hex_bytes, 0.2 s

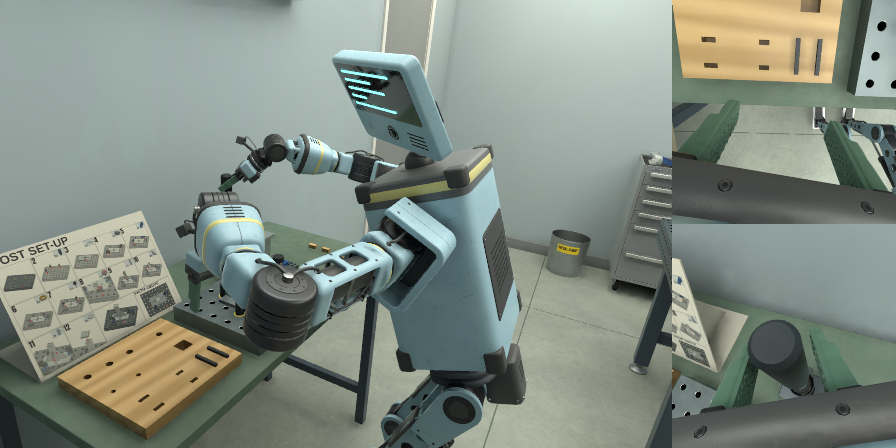R -332 443 1463, -77 64 -3, -3 1 100, 47. L -228 514 877, -10 99 9, 63 0 77, 79. Base. Camera 719, 2 35 94, 100 -6 0

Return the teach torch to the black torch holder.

90C7F37237FE7E37FF919800800800800800800471800800800
